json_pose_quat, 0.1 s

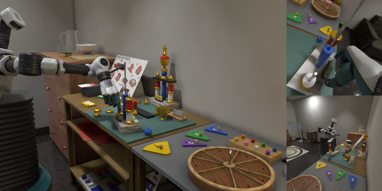R 458 -674 827, 17 -3 -99, -25 -97 -1, 50, tips 16 3 125, 15 92 125, 6 44 73, -10 41 63, -22 40 57. Base. Camera -127 -1699 1210, 57 78 -27, 81 -59 0
{"arm": {"position": [0.458, -0.674, 0.827], "rotation": [0.004, 0.988, -0.126, 0.084], "gripper": 0.050, "thumb": [0.016, 0.003, 0.125], "index": [0.015, 0.092, 0.125], "middle": [0.006, 0.044, 0.073], "ring": [-0.010, 0.041, 0.063], "little": [-0.022, 0.040, 0.057]}, "base": [0.000, 0.000, 0.000]}

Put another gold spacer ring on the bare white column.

{"arm": {"position": [0.468, -0.637, 0.850], "rotation": [0.006, 0.990, -0.097, 0.101], "thumb": [0.015, 0.002, 0.125], "ring": [-0.010, 0.040, 0.065], "little": [-0.021, 0.040, 0.059]}}
